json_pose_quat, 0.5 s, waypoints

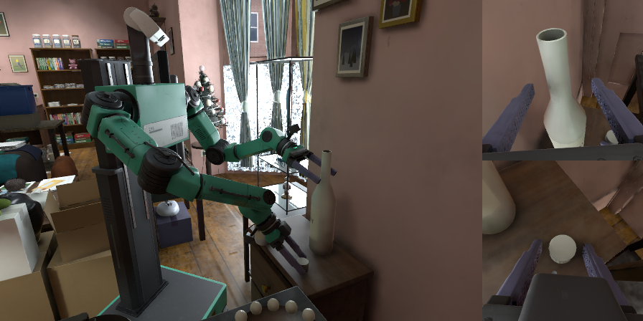R 596 -46 21, 64 7 -76, 11 -99 0, 56. L 635 70 261, 84 -38 -38, -42 -91 -1, 80. Camera 704 -734 555, -37 88 -30, 92 38 -3
{"right": {"position": [0.596, -0.046, 0.021], "rotation": [0.018, -0.938, -0.053, -0.343], "gripper": 0.056}, "left": {"position": [0.635, 0.070, 0.261], "rotation": [0.117, 0.812, -0.180, 0.542], "gripper": 0.080}}

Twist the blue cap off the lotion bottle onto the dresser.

{"right": {"position": [0.565, -0.042, 0.118], "rotation": [0.157, -0.930, 0.126, -0.306]}, "left": {"position": [0.534, 0.109, 0.258], "rotation": [0.134, 0.831, -0.207, 0.499]}}
